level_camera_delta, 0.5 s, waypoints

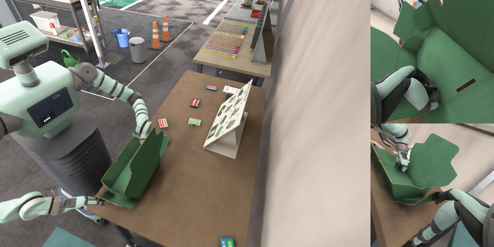R -359 820 304, 32 93 18, 93 -34 11, 81, tips 13 -10 103, 18 89 104, 3 90 106. L -161 896 566, 23 97 4, 8 -6 99, 0, tips 15 -27 89, 17 -38 88, 5 -37 53. Base. Camera 1695, 3 72 69, 100 -4 0

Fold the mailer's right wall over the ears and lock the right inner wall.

R517494560516526490500t500500500i500500499m500500500 L500512502501500500500t502483491i503514490m500500500 B500500500
